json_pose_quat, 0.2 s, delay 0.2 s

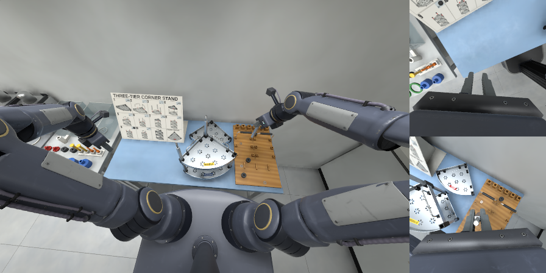R 456 -207 291, 35 23 -91, 57 -82 1, 11. L 309 476 231, 0 0 -100, -50 -86 0, 20. Base. Camera 42 6 784, 55 4 -83, 8 -100 0
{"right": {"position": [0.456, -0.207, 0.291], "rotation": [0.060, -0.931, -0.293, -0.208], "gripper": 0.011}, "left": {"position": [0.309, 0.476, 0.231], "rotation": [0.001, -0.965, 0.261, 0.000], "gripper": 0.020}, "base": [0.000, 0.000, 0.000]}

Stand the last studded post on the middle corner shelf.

{"right": {"position": [0.376, -0.137, 0.330], "rotation": [0.089, -0.888, -0.407, -0.195], "gripper": 0.000}, "left": {"rotation": [0.001, -0.965, 0.262, -0.001]}}
